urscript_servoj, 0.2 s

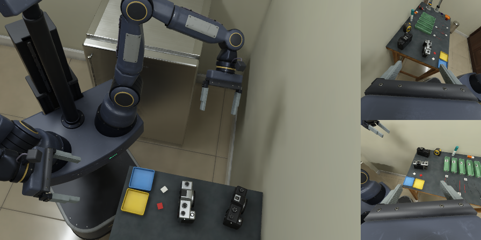R joints -17 -18 -2 112 20 58 121, 344 -106 1175, 37 67 -64, 89 -46 4, 101. L joints 50 -8 -2 102 39 81 91, 344 388 1108, 57 -53 -63, -51 -83 24, 101. Torso joints 471. Camera 718 -111 2012, -38 35 -86, 57 82 8
servoj([-0.2898, -0.3135, -0.0267, 1.9611, 0.3485, 1.0129, 2.1042]) # right
rq_move(21) # right
servoj([0.8767, -0.1474, -0.0433, 1.7731, 0.6817, 1.4104, 1.5919]) # left
rq_move(21) # left
set_torso([0.471])

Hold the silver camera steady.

servoj([-0.2776, -0.1850, 0.1352, 1.9616, 0.2457, 0.8723, 2.3110]) # right
rq_move(51) # right
servoj([0.8461, -0.1562, -0.0344, 1.9609, 0.7466, 1.2431, 1.4275]) # left
rq_move(42) # left
